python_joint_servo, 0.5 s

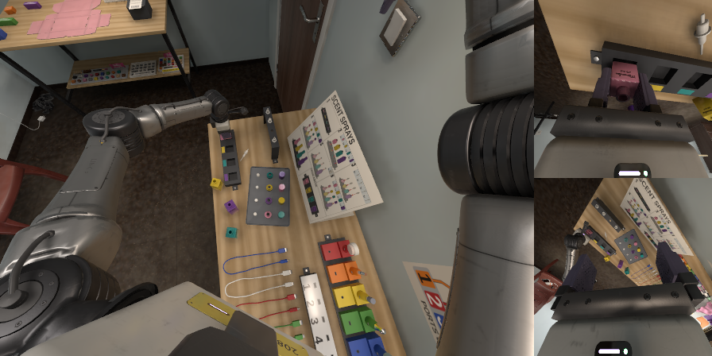R joints 106 -6 -62 41 75 -107 47, 640 44 591, 22 10 -97, 0 -99 -10, 94. L joints 66 45 -92 65 82 -67 -34, 588 394 62, 0 0 -100, -83 -56 0, 36. Torso joints 387. Base. Head 24 69. Camera 211 23 750, 33 15 -93, 40 -91 0
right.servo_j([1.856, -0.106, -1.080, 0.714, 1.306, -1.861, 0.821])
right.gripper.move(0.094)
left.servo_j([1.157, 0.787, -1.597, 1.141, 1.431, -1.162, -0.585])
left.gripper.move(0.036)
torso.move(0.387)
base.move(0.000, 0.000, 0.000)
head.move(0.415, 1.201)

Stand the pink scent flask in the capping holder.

left.servo_j([1.141, 0.772, -1.595, 1.115, 1.428, -1.147, -0.596])
left.gripper.move(0.026)
